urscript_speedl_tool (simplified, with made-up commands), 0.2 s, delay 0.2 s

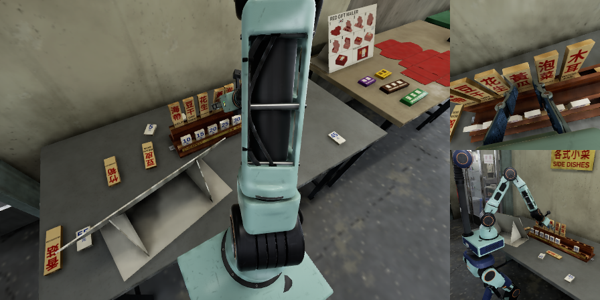R -20 524 635, -39 66 63, 87 4 50, 41. Base. Camera 1460, 0 80 60, 100 0 0

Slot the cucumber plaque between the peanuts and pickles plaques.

speedl(in_tool([-0.003, -0.005, 0.030, -0.03, -0.19, -0.02]), a=5)
rq_move(200)
set_base([0.000, 0.000, 0.00])
